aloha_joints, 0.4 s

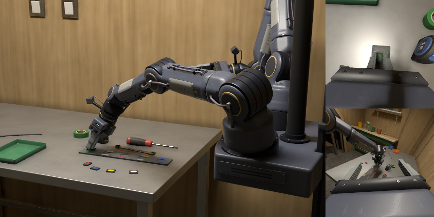R joints 46 20 3 147 105 68 -25, 389 -213 288, 85 51 -12, 52 -79 33, 110. L joints -21 98 -1 24 131 -49 52, 731 -43 29, 49 14 -86, 12 -99 -9, 19. Torso joints 506. Camera -385 1531 665, 45 -86 -25, -89 -46 1
[-0.369, 1.709, -0.014, 0.415, 2.295, -0.850, 0.902, 0.17, 0.798, 0.353, 0.052, 2.560, 1.838, 1.195, -0.428, 1.00, 0.506]

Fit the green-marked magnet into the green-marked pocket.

[-0.363, 1.765, 0.004, 0.312, 2.304, -0.880, 0.859, 0.00, 0.798, 0.353, 0.052, 2.561, 1.838, 1.195, -0.429, 1.00, 0.506]
